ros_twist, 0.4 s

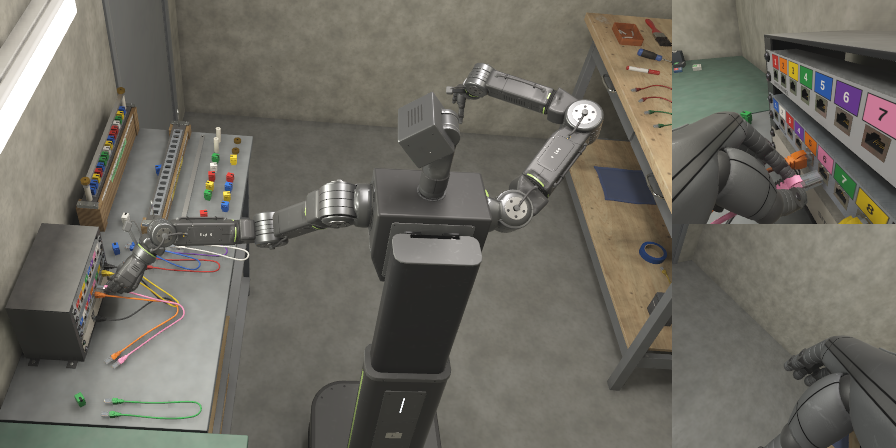R 545 -159 354, 0 0 -100, 100 0 0, 81, tips 13 -10 103, 18 89 104, 3 90 105, -11 90 102, -24 88 86. L 30 795 103, -2 66 -75, 99 -10 -12, 3, tips 14 -28 104, 13 -49 105, 5 -38 52, -8 -36 47, -18 -35 42. Base. Camera -1159 343 1588, 70 -7 -71, -2 -100 8

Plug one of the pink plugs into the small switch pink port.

right_twist: {linear: {x: 0.000, y: 0.000, z: 0.000}, angular: {x: 0.00, y: 0.00, z: 0.00}}
right_gripper: {position: 0.081}
right_thumb: {thumb_x: 0.000, thumb_y: 0.000, thumb_z: 0.000}
right_index: {index_x: 0.000, index_y: 0.000, index_z: 0.000}
right_middle: {middle_x: 0.000, middle_y: 0.000, middle_z: 0.000}
right_ring: {ring_x: 0.000, ring_y: 0.000, ring_z: 0.000}
right_little: {little_x: 0.000, little_y: 0.000, little_z: 0.000}
left_twist: {linear: {x: 0.000, y: 0.012, z: -0.001}, angular: {x: 0.01, y: -0.05, z: 0.02}}
left_gripper: {position: 0.000}
left_thumb: {thumb_x: 0.000, thumb_y: 0.000, thumb_z: 0.000}
left_index: {index_x: 0.000, index_y: 0.000, index_z: 0.000}
left_middle: {middle_x: 0.000, middle_y: 0.000, middle_z: 0.000}
left_ring: {ring_x: 0.000, ring_y: 0.000, ring_z: 0.000}
left_little: {little_x: 0.000, little_y: 0.000, little_z: 0.000}
cmd_vel: {linear: {x: 0.000, y: 0.000}, angular: {z: 0.000}}
